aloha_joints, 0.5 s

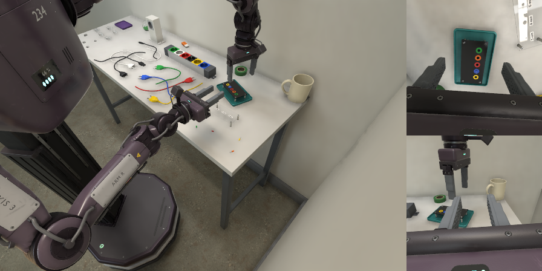R joints 28 18 -80 98 26 -11 -156, 467 194 970, 66 75 1, 75 -66 8, 40. L joints 102 48 -119 75 -73 12 58, 552 369 922, 0 1 -100, -85 -53 0, 90. Torso joints 749. Camera 523 -361 1416, -12 63 -77, 99 13 -5
[1.781, 0.843, -2.078, 1.305, -1.269, 0.218, 1.021, 0.82, 0.484, 0.309, -1.395, 1.716, 0.459, -0.185, -2.724, 0.36, 0.749]

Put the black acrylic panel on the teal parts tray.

[1.808, 0.844, -2.070, 1.308, -1.305, 0.228, 1.016, 0.82, 0.485, 0.310, -1.395, 1.717, 0.458, -0.186, -2.724, 0.36, 0.749]
